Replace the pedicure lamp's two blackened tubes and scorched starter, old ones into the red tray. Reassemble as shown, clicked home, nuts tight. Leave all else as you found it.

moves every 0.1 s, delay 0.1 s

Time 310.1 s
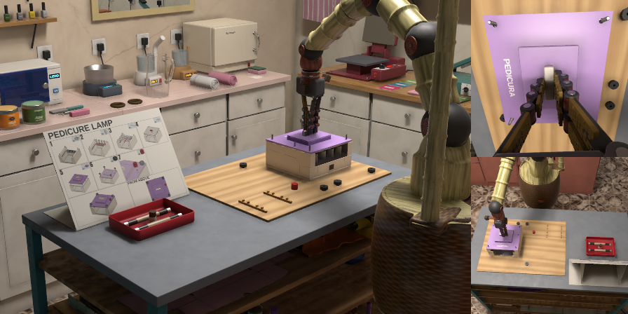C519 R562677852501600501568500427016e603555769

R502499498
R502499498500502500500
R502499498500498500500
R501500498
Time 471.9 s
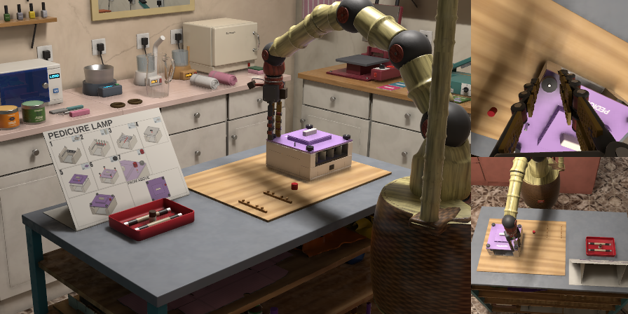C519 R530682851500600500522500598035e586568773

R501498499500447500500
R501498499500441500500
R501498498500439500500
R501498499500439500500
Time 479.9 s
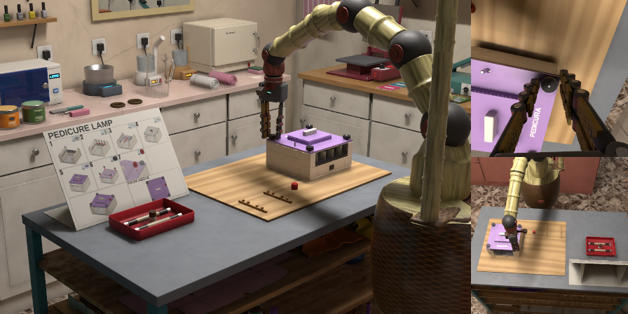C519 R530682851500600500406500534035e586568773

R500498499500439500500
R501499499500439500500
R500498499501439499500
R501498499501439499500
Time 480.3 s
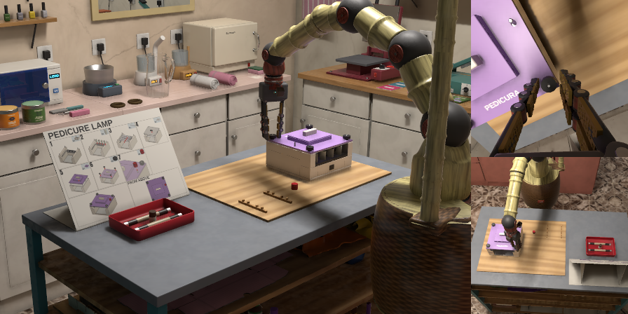C519 R530682851500600499408500461035e586568773

R500498498501439500500
R501498498500440500500
R501498499500440499500
R501498499500439499500
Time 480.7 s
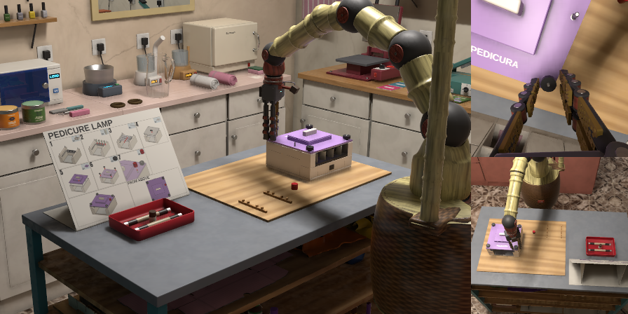C519 R530682851500600500479500402035e586568773

R500499499501439500500
R500498499501439500500
R500498498501439500500
R500497498500439499500
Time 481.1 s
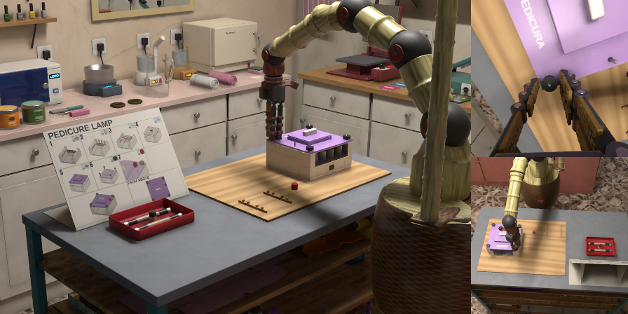C519 R530682851500600500552500414035e586568773

R501498498500439499500
R501498499500441500500
R501499499501451500500
R501498499501464500483
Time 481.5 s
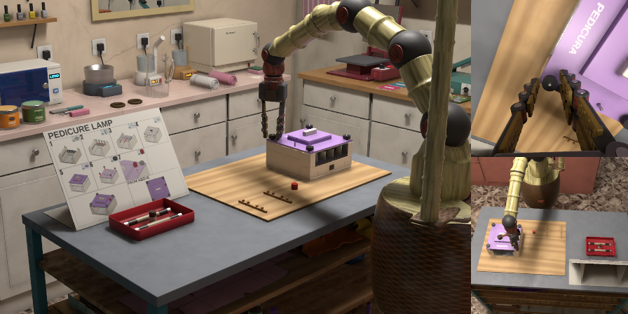C519 R530682851500600500598500481035e586568773

R500498498500480500500
hold
hold
R501498499
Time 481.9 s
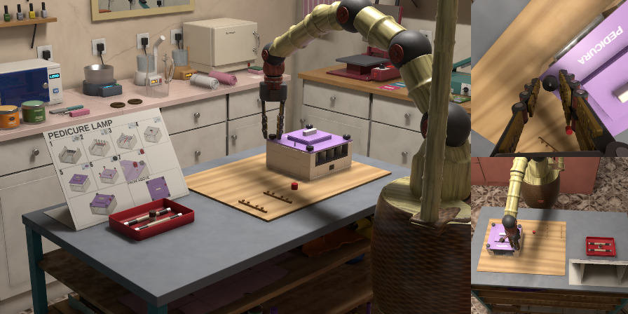C519 R529682851500600500600500506030e586568773

hold
hold
hold
R500498499500502500500
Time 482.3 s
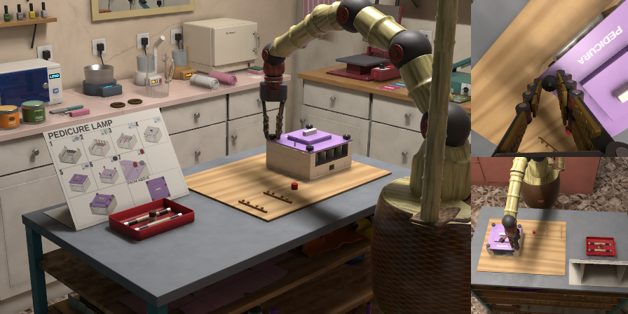C519 R530682851500600500600500505025e586568773

R500498499500512500504
R500498499500525500500
R500498499500541500500
R500498499500553500500
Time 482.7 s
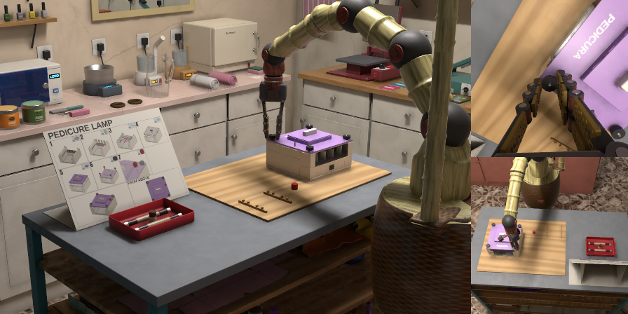C519 R530682851500600500598500482025e586568773

R500498499500559500500
R500498499500561501500
R501498498500561501500
R501498498500561501500
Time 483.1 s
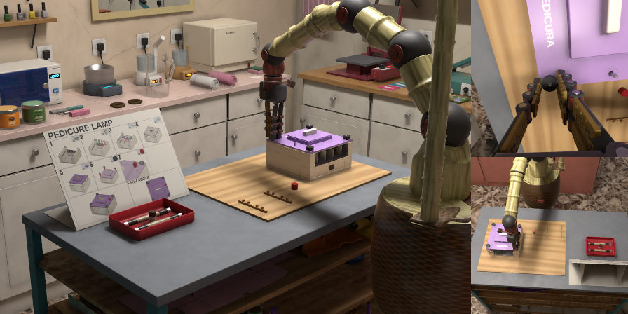C519 R530682851501600500553500415025e586568773

R501498498500561501500
R501498498500561501500
R500498498500561501500
R500498498500561501500
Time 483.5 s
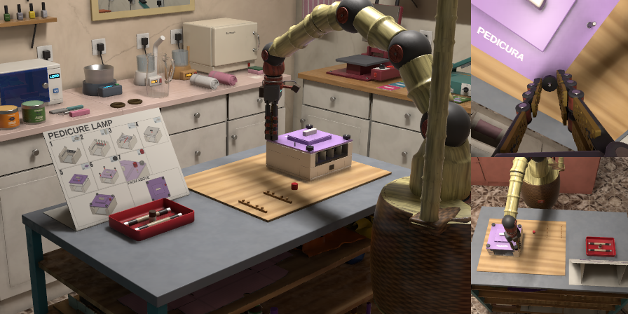C519 R530682852500600500471500404025e586568773

R500498497499561501500
R500498497499561501500
R500498497499561501500
R500498497499561501500
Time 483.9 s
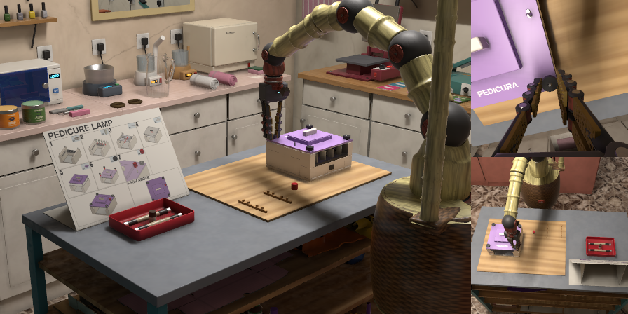C519 R530682852501600500409501459025e586568773

R500498497499561501500
R499498497500561501500
R499498497500561502500
R499498497500561502500
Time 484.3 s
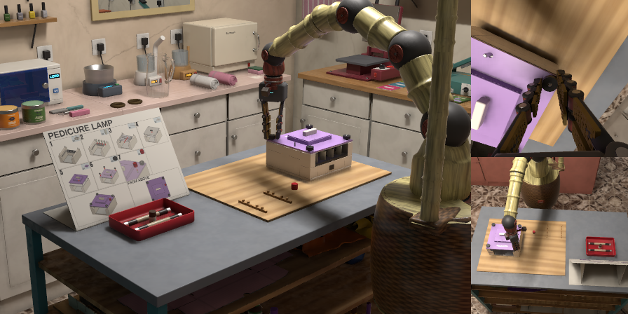C519 R530682852501600500410501543025e586568773

R499498498500561502500
R499498498500561501500
R499498498500561501500
R499498498500559501500
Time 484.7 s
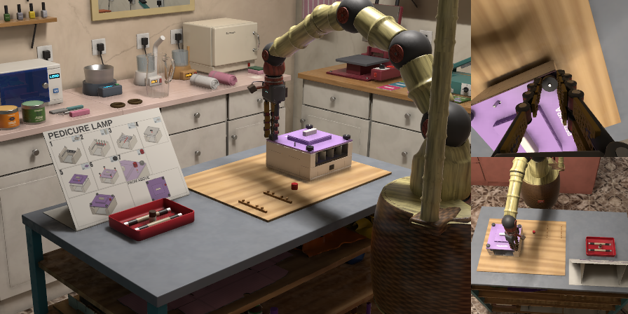C519 R530682851500600500473500596025e586568773

R499498498500549501500
R499498498500536501510
R499498499500520501500
R499498499500508501500
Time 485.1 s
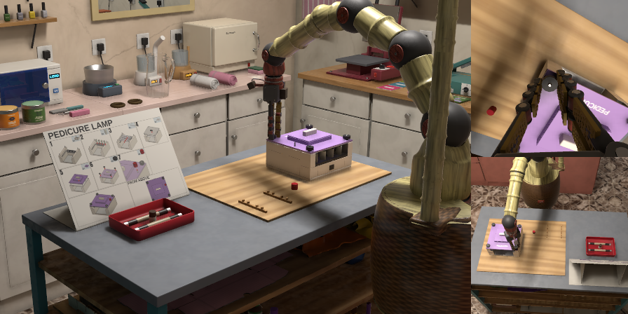C519 R530682851500600500536500593025e586568773

hold
hold
hold
R501498498
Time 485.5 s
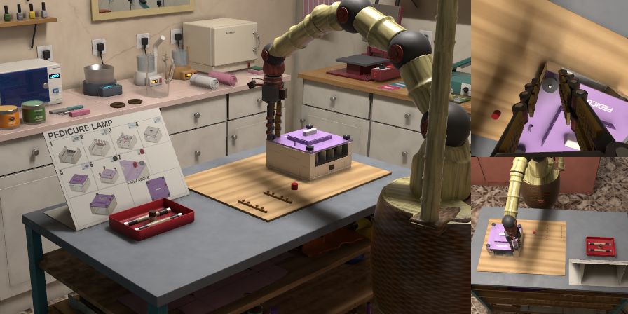C519 R529682851500600500538500593035e586568773

hold
hold
hold
hold
R501498499501488500500
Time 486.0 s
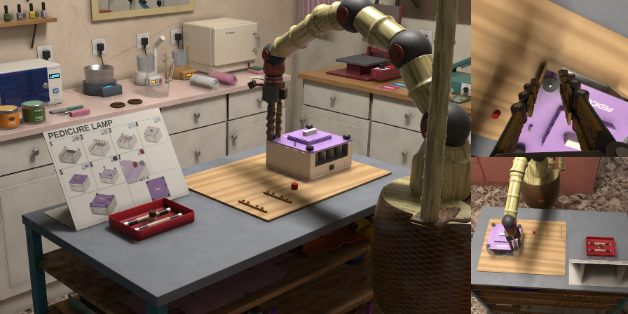C519 R529682851500600500537500593035e586568773

R501498499501474500500
R500498498500458500500
R500498499500447499500
R500498499501441499500
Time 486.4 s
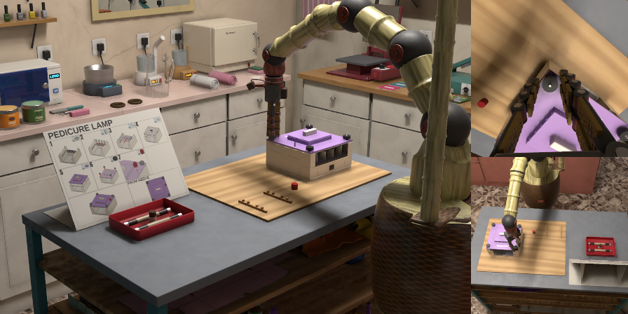C519 R530682851499600500506500600035e586568773

R501498499501439500500
R501498498500439500500
R501498499500439499500
R501498499500439499500
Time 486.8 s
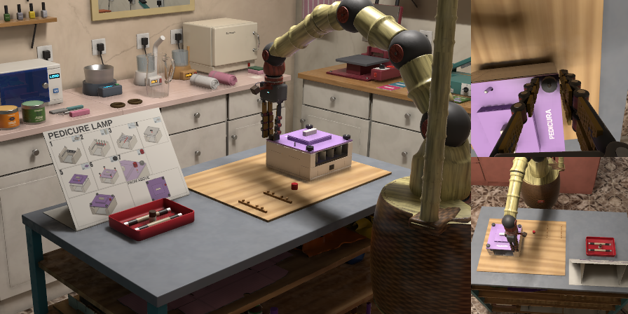C519 R530682851499600500429500571035e586568773

R500498499500439500500
R500498499500439500500
R501498499501439500500
R501498498501439499500
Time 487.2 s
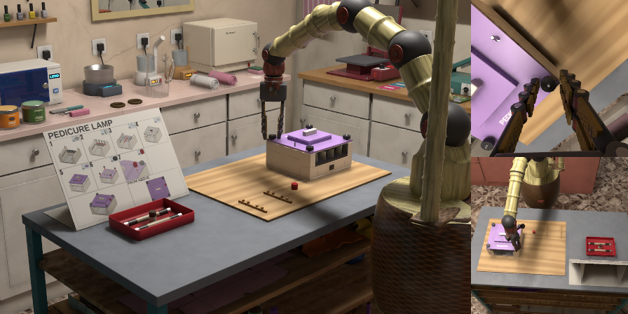C519 R529682851500600499402500482035e586568773

R501498498501439499500
R500498498500439499500
R500498499500439500500
R500498499500439500500
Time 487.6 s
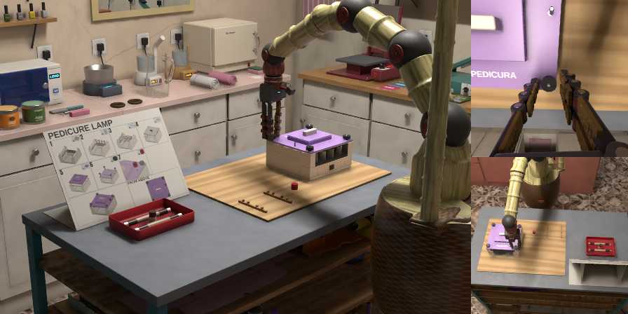C519 R530682851501600499449500414035e586568773

R501498499501439500500
R501498499501439500500
R501498499501439499500
R501498499500439499500
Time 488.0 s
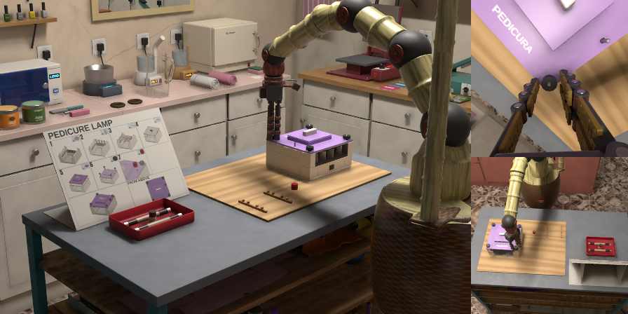C519 R530682851500600500522500402035e586568773

R500499498500439499500
R500499499500439500500
R500498498501441500500
R501497499501451500500
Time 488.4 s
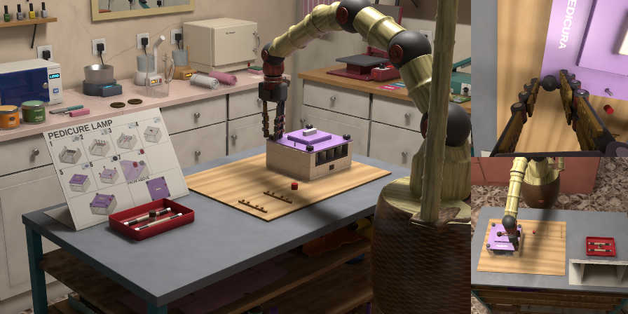C519 R529682851501600500588499453035e586568773

R501498498500464500481
R501498499500481500500
R501499499500493500500
hold
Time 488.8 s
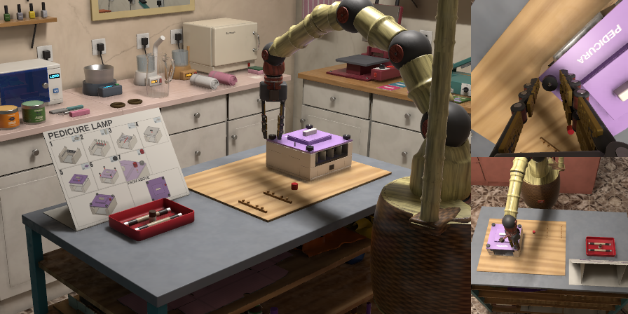C519 R530682851500600500600500505035e586568773

R501498498
hold
hold
hold
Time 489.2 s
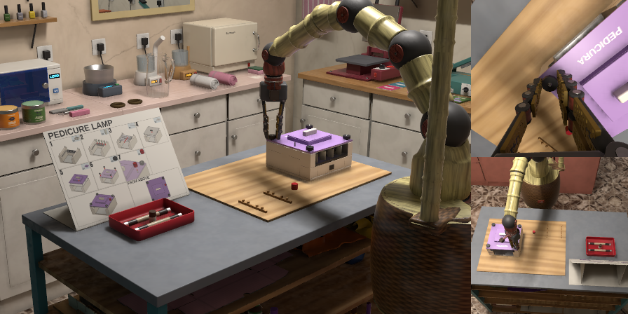C519 R530682851500600500600500505026e586568773

hold
hold
hold
hold
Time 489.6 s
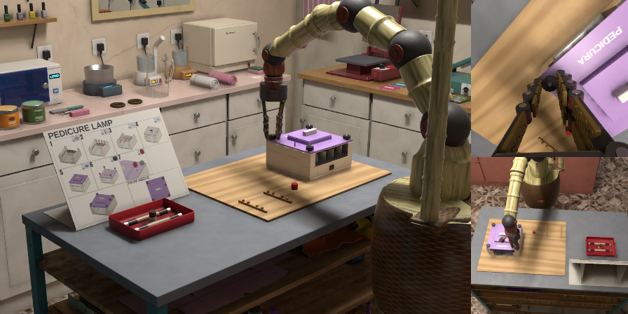C519 R530682851500600500600500505025e586568773

R500498499500512500500
R500498499500526500500
R500498499500542500500
R500498499500553500500
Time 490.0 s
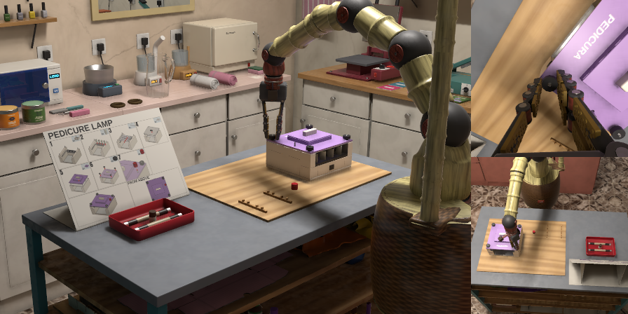C519 R530682851500600500598500482025e586568773

R500498498500559501500
R501498498500561501500
R501498498500561501500
R501498498500561501500
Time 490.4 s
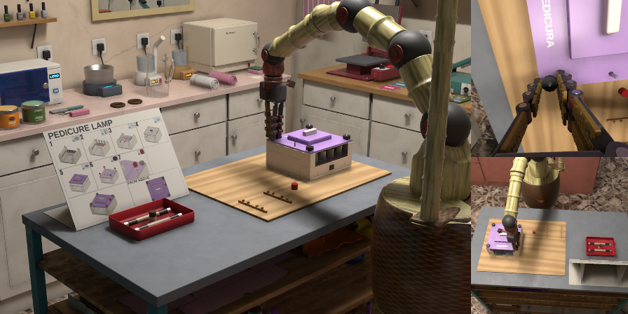C519 R530682851501600500553500415025e586568773

R500498498500561501500
R500498498500561501500
R500498498500561501500
R500498498500561501500
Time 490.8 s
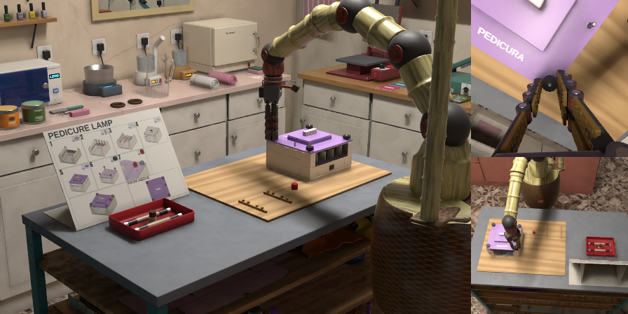C519 R530682852501600500461500408025e586568773

R500498498500561501500
R500498498500561501500
R500498498500561501500
R500498498500561502500
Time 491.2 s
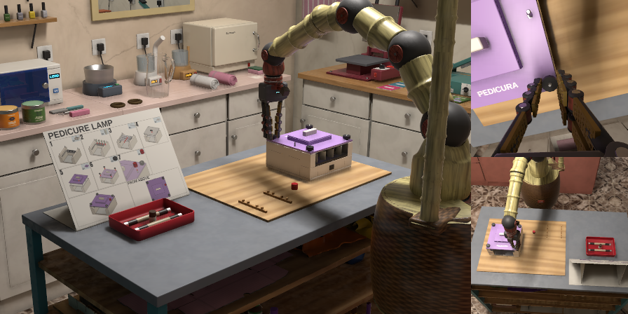C519 R530682852501600499405501469025e586568774

R500498498500561502500
R499498498500561501500
R499498498500561501500
R499498498500561501500
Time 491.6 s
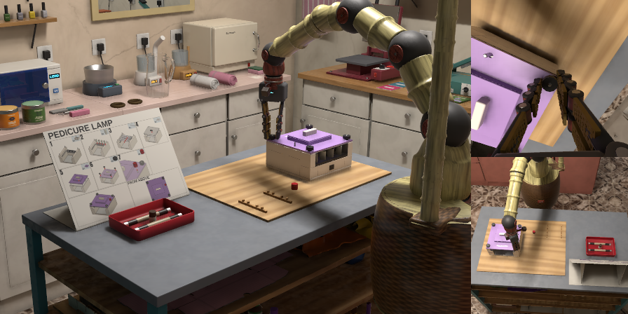C519 R530682851501600499415501552025e586568774

R499498498500561501500
R499498498501561502500
R499498499501561502500
R500498499501560501500
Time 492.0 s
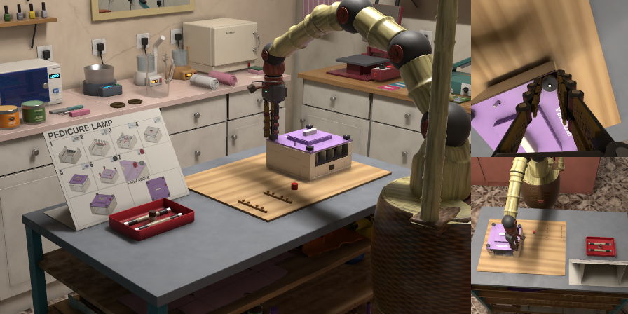C519 R530682851500600500483501599025e586568773

R500498499500550501500
R500498499500537501500
R500498499501520501500
R500498499501508500500
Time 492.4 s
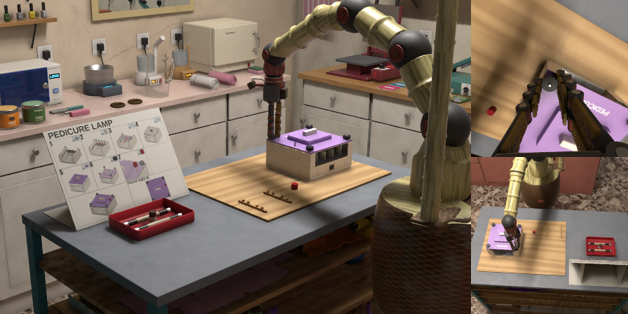C519 R530682851500600500535500594025e586568773

hold
hold
R500498499500501500510
hold
hold
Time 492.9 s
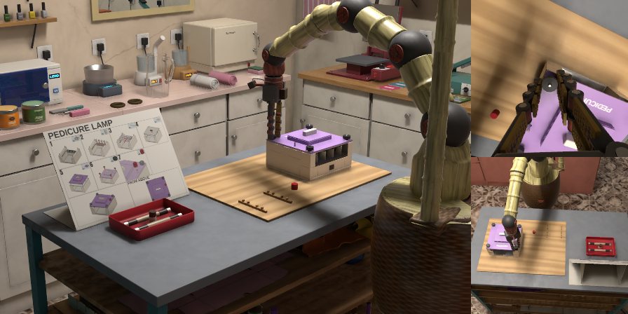C519 R530682851500600500537500593025e586568773

hold
hold
hold
R501498498
hold
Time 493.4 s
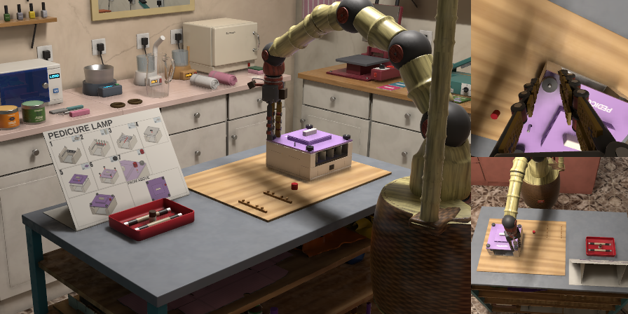C519 R530682851500600500537500593035e586568773

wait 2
R501486499
R501473497
R504465489500497500500
R508468476500494500500
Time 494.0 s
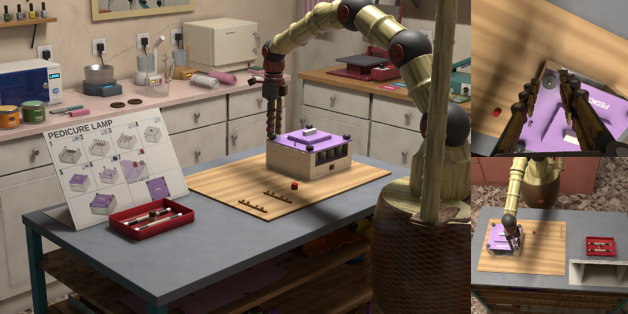C519 R530676851500600500537500593035e588563771

R513477458500489500500
R517486444500485500500
R520499436500482500500
R520508436500482499500
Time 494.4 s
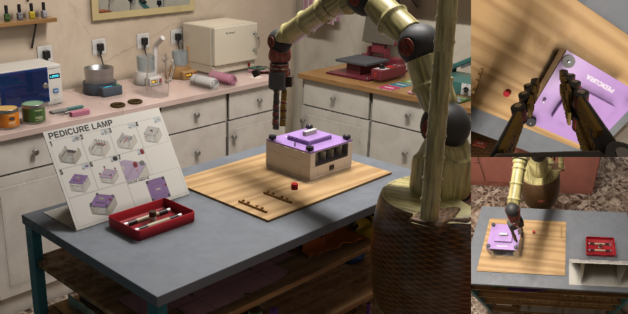C519 R534669837499600500524500597035e593553760

R519519438499482499500
R518526442499482499500
R517537448499482500500
R515545456499482500500
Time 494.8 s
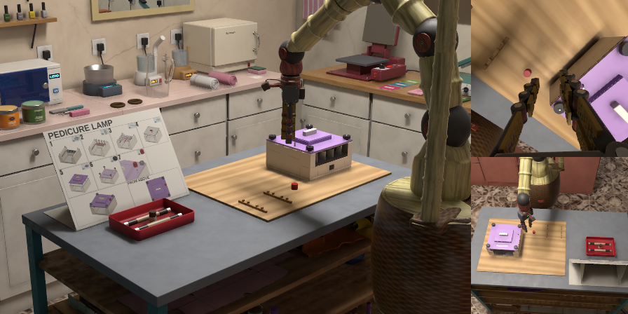C519 R543677809500600501495499600035e599544745

R511549471499486500500
R506547485499490500500
R503538494
R501526498
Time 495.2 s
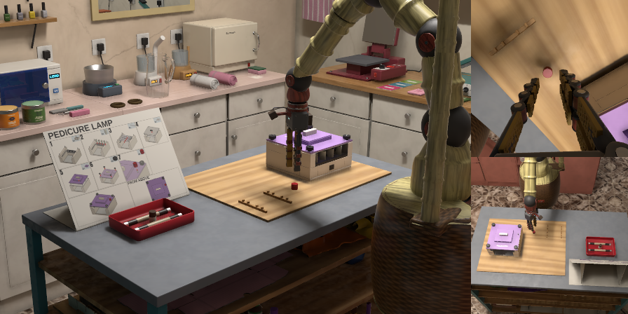C519 R546694799500600500478500598035e596548746

R501511500
R502502499
hold
hold
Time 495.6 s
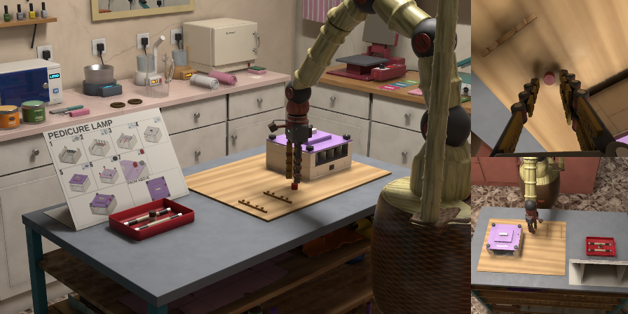C519 R546702798500600500477500597035e593551749

hold
hold
R501499500
R501499501
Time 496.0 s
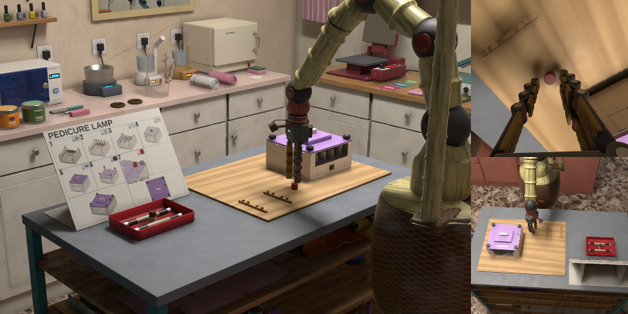C519 R547702798499600500477500597035e594551749

hold
hold
hold
R502500499
R503502499
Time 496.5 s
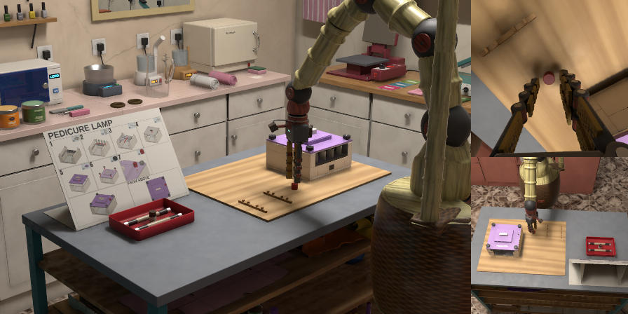C519 R547702799499600500477500597035e593552749

R503507499
R501512500
R501514499
R501512499
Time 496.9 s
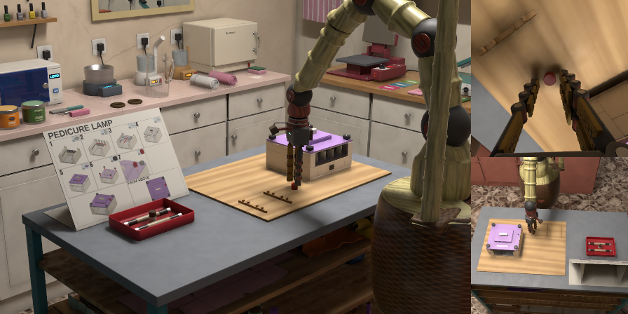C519 R547705799499600500477500597035e592553750

R501506499
R501501500
hold
R501498500500500500478
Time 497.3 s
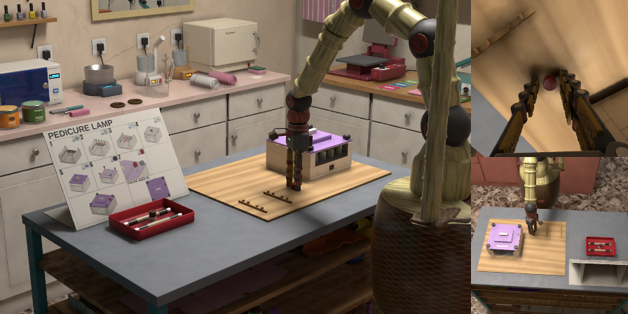C519 R547709798499600500477500597035e591555752

hold
hold
hold
hold
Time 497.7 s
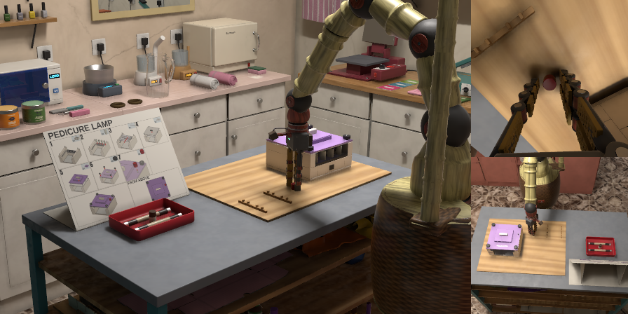C519 R547709798500600500477500597035e591555752

hold
hold
hold
hold
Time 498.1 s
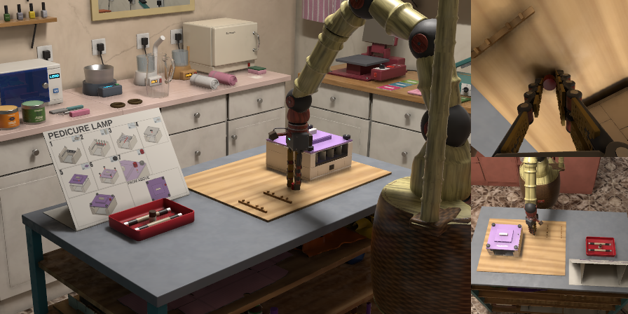C519 R547709798500600500477500597021e591555752

hold
hold
hold
R501485500501498500500
R501470501501496500500
